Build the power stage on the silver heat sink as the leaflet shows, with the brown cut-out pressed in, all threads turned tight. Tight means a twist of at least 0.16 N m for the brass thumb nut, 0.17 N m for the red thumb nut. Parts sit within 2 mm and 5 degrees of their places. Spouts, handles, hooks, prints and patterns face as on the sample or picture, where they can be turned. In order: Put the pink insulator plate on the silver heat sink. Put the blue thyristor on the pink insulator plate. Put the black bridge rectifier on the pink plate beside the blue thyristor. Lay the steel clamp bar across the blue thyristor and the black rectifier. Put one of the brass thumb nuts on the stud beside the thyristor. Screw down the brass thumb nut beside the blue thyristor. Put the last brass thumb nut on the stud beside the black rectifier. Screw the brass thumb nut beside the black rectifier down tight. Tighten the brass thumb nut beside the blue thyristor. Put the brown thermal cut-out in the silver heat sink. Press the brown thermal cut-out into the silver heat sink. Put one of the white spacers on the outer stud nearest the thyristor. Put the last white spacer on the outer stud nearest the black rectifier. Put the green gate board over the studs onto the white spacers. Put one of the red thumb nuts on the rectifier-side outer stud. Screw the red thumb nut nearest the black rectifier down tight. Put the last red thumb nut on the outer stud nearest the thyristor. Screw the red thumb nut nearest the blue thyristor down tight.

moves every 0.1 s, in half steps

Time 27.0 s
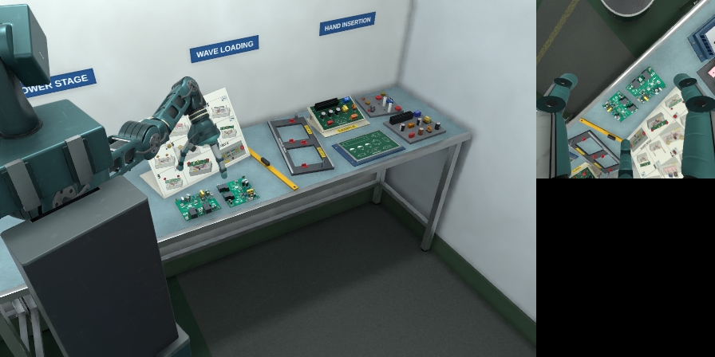C538 R450717548500600500431500573148t500416653i573542653m427542653e417662498

hold
hold
R497500503501502498500
R495502509504504498500
R490504515508506497500
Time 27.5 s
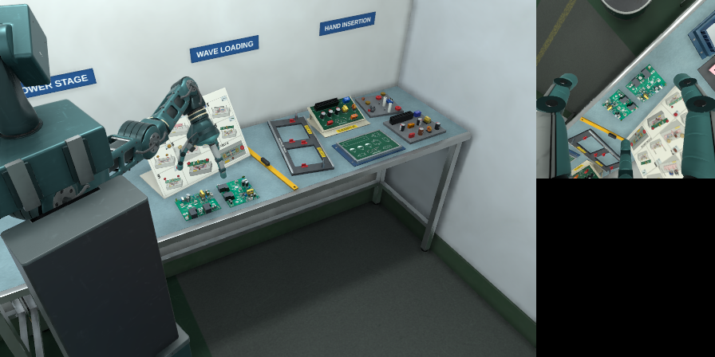C538 R450717549501600502433499574148t500416653i573542653m427542653e416661498

R486508520511508496500
R479510524514510496500
R474510530517512496500
R471510533519516493500
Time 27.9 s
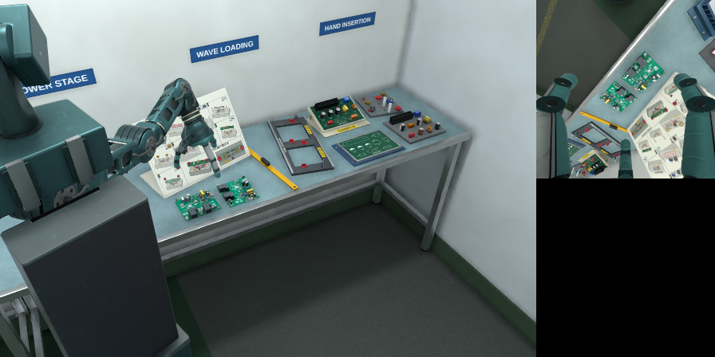C538 R445719555505599513439493579148t500416653i573542653m427542653e414664498

R470510538522520493500
R465510541524522494500
R461510540525524495500
R457508542528526495500
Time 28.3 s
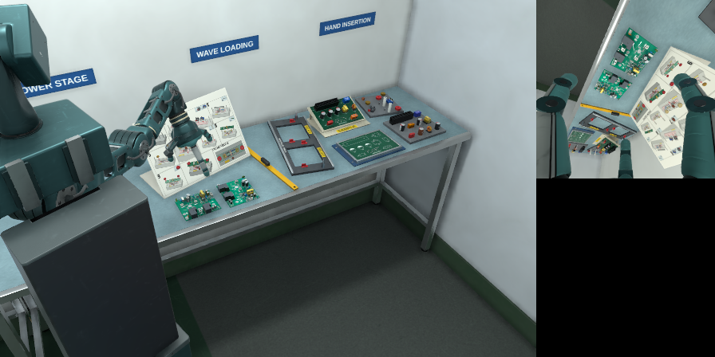C538 R438721564514595529453480586148t500416653i573542653m427542653e408668499

R452508541529528496500
R449506538531532498500
R446506536533534499500
R442506532533536502500
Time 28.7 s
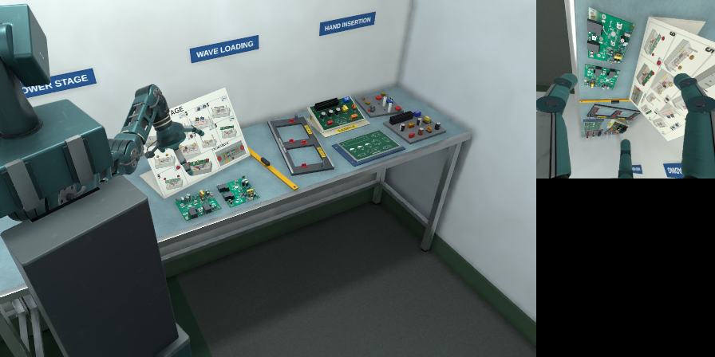C538 R426723573524586546474461588148t500416653i573542653m427542653e401674498

R437506525533538504500
R431506520533540504500
R425508515533540507500
R417508505533542510500
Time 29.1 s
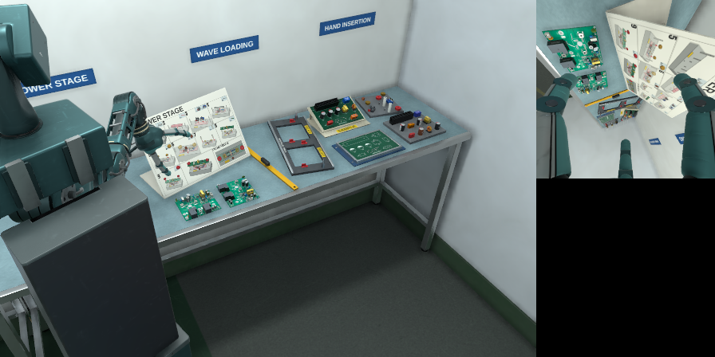C538 R411724577536574556501439579148t500416653i573542653m427542653e392682495

R410510494534542513500
R404512484534542516500
R400514473531542519500
R399516461527542523500
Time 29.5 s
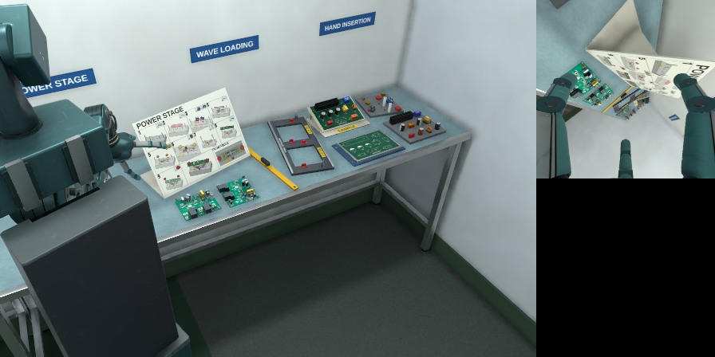C538 R390726573546566560532425558148t500416653i573542653m427542653e381692487

R399518448526542528500
R401520437521540531500
R403522428517540533500
R404524421513540534500
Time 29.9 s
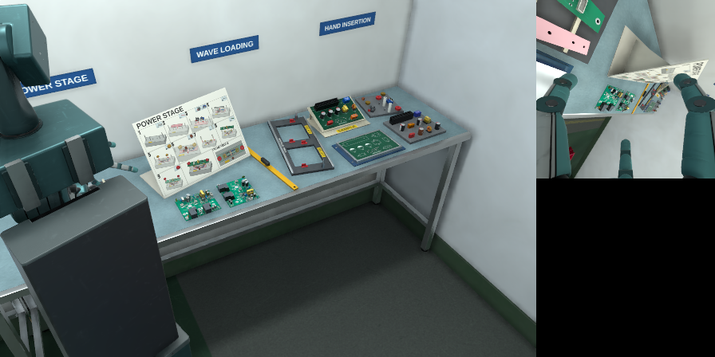C538 R371730561548567556560428535148t500416653i573542653m427542653e372702476

R406526412507538538500
R410526408502538538500
R416526402497536537500
R420524400496534536500
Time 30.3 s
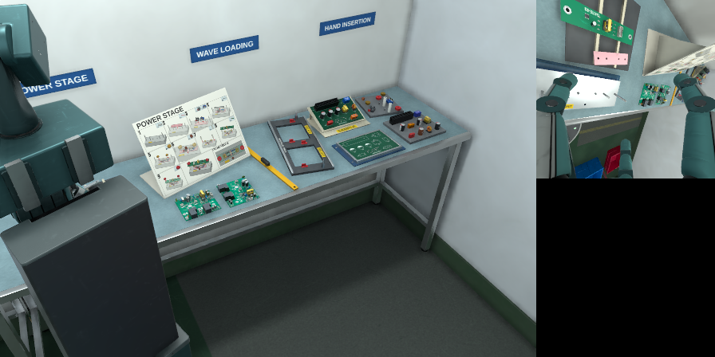C538 R349737538541580544586450510148t500416653i573542653m427542653e368710464

R424522398493532536500
R429518398489528535500
R435514397486526532500
R441512400484524531500
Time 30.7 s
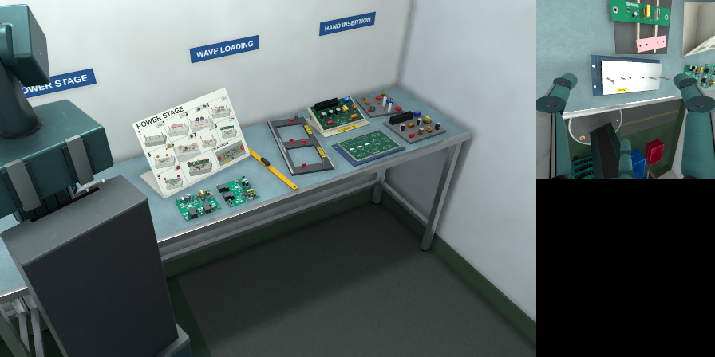C538 R334740515527592529596473494148t500416653i573542653m427542653e368716452

R447508405484522528500
R453504410482518524500
R459502415481516523500
R467500422482514521500
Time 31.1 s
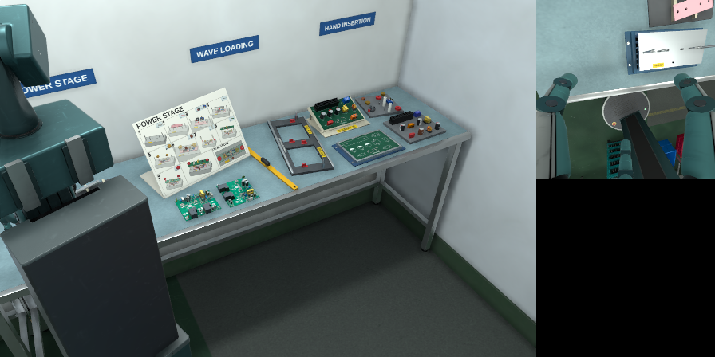C538 R324741496513598514598490484148t500416653i573542653m427542653e369719444

R472498431484512518500
R477498441486510514500
R482498450485508511500
R485496459489506509500
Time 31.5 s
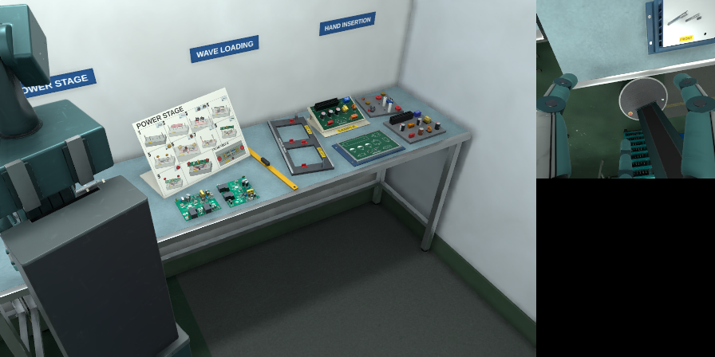C538 R318741483503600503597498477148t500416653i573542653m427542653e371721439

R489498470492506506500
R493498481493504505500
R497498492
hold
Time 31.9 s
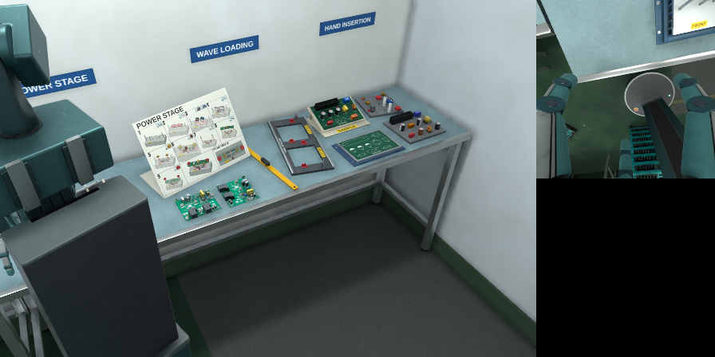C538 R317740479500600500597500475148t500416653i573542653m427542653e372722437

R500500500
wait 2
B501500498
B504500490
B508500478
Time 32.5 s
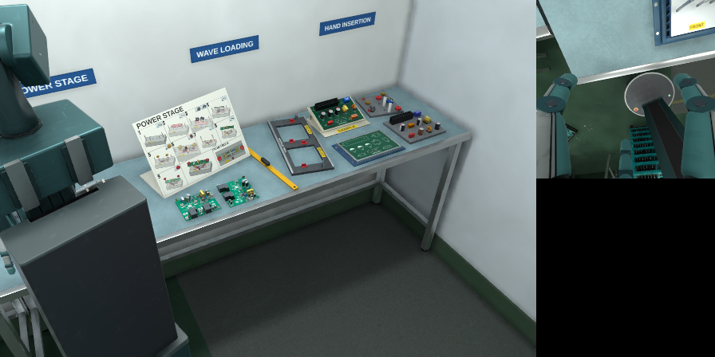C538 R318740481500600500596500474148t500416653i573542653m427542653e372722438

R500502503 B513500466
B517499455
B521499445
R502500504 B523499438
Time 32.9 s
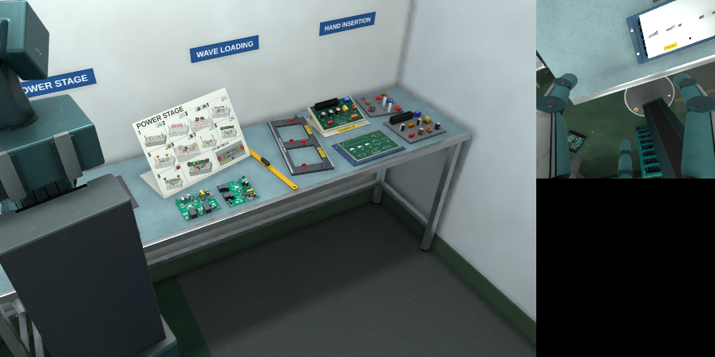C538 R325741499500600500592500460148t500416653i573542653m427542653e372722447

B526498432
B528498425
B530498423
B530498423
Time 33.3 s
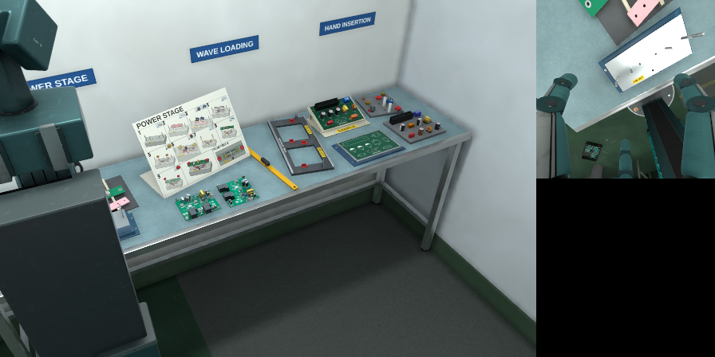C538 R340740524500600500580500441148t500416653i573542653m427542653e375722463

B529498423
B528498425
B526498430
B524498437
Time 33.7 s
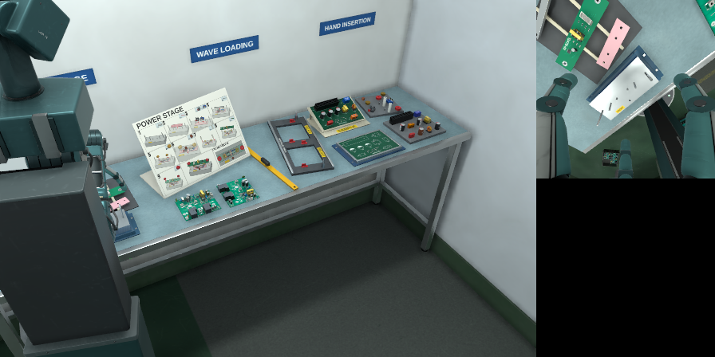C538 R361741545500600500565500424148t500416653i573542653m427542653e381722477

B521498445
B518499455
R498500499 B514499466
B509499476
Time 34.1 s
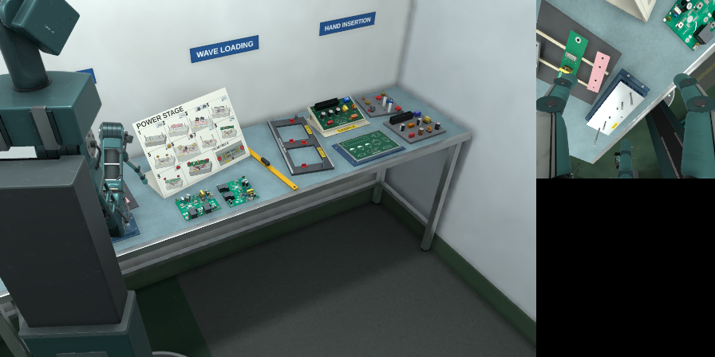C538 R375741555500600500555500417148t500416653i573542653m427542653e387722486

B505499487
R497498497
R497498497
hold
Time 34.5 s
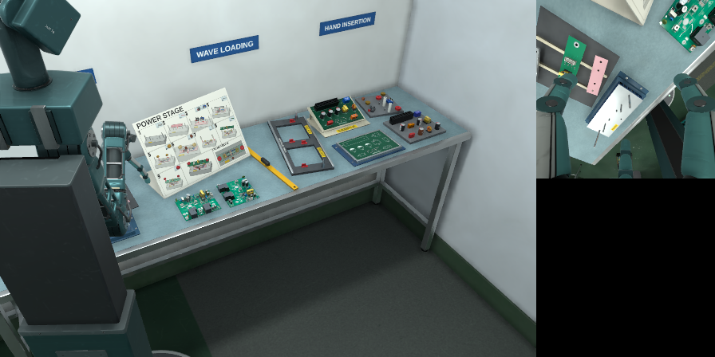C538 R376740555500600500554500416148t500416653i573542653m427542653e387722488

hold
hold
R495508503500498500500t500503500i497498500m503498500 B500500500
R488518505t500509500i492496500m508496500
